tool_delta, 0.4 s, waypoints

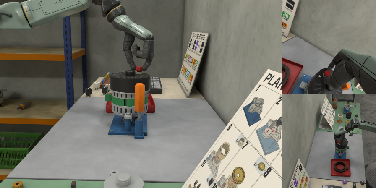R -4 127 878, 0 100 0, 98 0 -18, 7, tips 19 38 148, 21 75 149, 8 53 86, -13 49 76. Base. Camera 323, 0 25 97, 100 -2 0

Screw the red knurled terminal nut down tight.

R500500499500500565493t502514496i502487496m500500495r500501496 B500500500
